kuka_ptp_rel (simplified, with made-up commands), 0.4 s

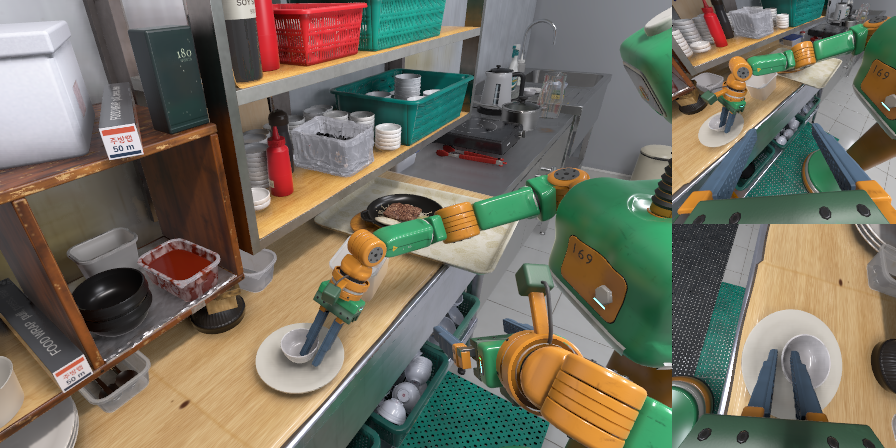R joints 72 5 -52 37 -129 64 -26, 553 -51 32, 49 22 -84, 71 -67 24, 18. L joints 91 53 -65 75 -42 92 -57, 343 127 236, -7 -84 -54, -100 6 4, 80. Torso joints 698. Camera 554 480 623, -9 -86 -51, -99 13 -4

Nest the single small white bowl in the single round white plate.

R: PTP_REL {A1 -0.13, A2 0.82, A3 -0.15, A4 2.14, A5 -0.24, A6 1.23, A7 1.23}
R: GRIP(30.3)
L: PTP_REL {A1 0.00, A2 0.18, A3 0.03, A4 0.37, A5 0.04, A6 -0.13, A7 0.15}
